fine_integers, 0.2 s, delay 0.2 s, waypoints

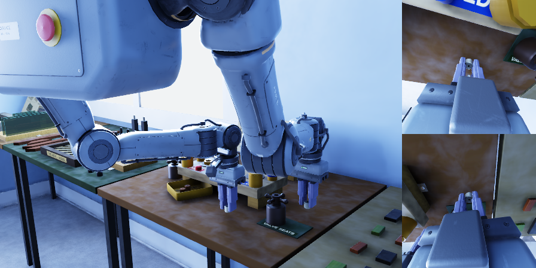R 597 -172 52, 4 1 -100, -15 -99 -2, 18. L 493 27 37, 2 -1 -100, -15 -99 0, 18. Base. Camera -411 -505 496, 80 55 -23, 56 -83 -4
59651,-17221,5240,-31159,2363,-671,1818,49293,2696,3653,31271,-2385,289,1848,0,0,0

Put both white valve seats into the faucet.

53616,-14194,10398,-30798,1074,-2197,847,49456,7431,5475,31244,-1073,834,845,9,-10,1
